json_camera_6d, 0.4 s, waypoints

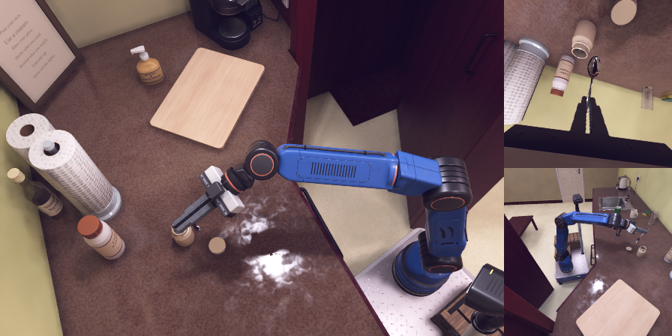R -185 148 1087, -76 62 18, 54 77 -35, 7. Camera 2155, -5 -48 -87
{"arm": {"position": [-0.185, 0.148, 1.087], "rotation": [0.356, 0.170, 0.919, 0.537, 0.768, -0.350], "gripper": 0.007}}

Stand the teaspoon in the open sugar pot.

{"arm": {"position": [-0.236, 0.120, 1.114], "rotation": [0.225, 0.407, 0.885, 0.387, 0.796, -0.464], "gripper": 0.000}}
